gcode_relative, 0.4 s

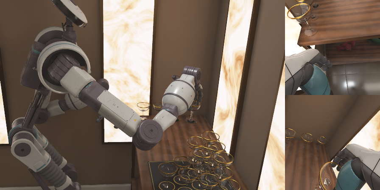R 788 -139 983, 1 1 -100, 77 64 1, 73, tips 22 12 153, 30 107 155, 6 105 154. L 365 210 747, -42 -26 -87, -89 -8 46, 119, tips 21 14 152, 30 -130 154, 6 -130 154. Base. Camera -86 -1654 1732, 32 87 -38, 94 -33 4

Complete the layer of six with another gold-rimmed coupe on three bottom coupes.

T1 G91 G1 X-51.7 Y-71.6 Z33.3 A-0.3 B-0.2 C6.7 S58.3
